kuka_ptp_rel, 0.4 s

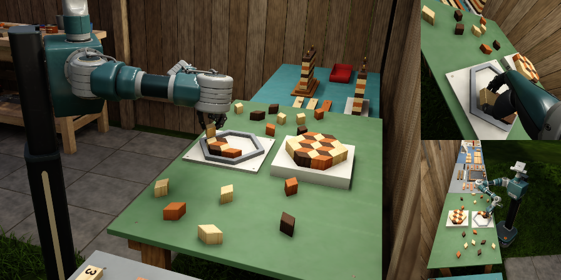R joints 87 34 -97 126 47 -93 104, 466 -28 82, 0 0 -100, 98 -19 0, 30, tips 15 24 124, 24 68 125, 7 69 125, -10 43 56, -22 42 51. Torso joints 679. Base. Camera -20 -1319 650, 32 85 -41, 94 -35 1

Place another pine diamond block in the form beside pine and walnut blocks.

PTP_REL {A1 -2.35, A2 0.74, A3 -1.57, A4 0.19, A5 -3.39, A6 1.18, A7 0.81}
GRIP(15.2)
